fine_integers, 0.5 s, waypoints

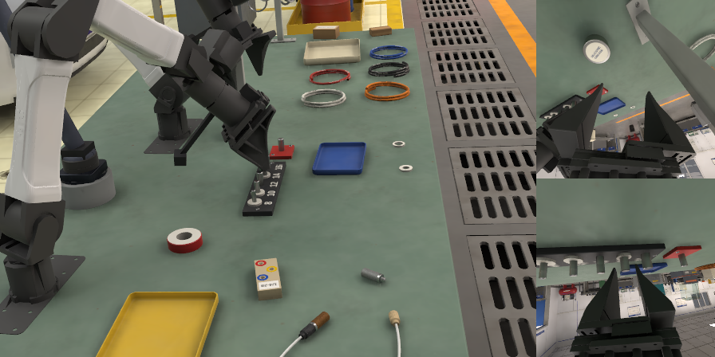R 309 78 39, 63 27 -73, -40 92 -1, 31. L 225 320 115, 40 3 -91, 56 79 27, 70. Camera 644 -1098 563, -24 88 -42, 97 23 -9
30855,7779,3854,-4935,23487,1869,3073,22503,31994,11488,8908,26015,2330,7000

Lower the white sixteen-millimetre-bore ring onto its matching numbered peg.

30846,2212,10377,-5001,23511,1944,4146,30669,28769,9540,7066,25488,1193,5308
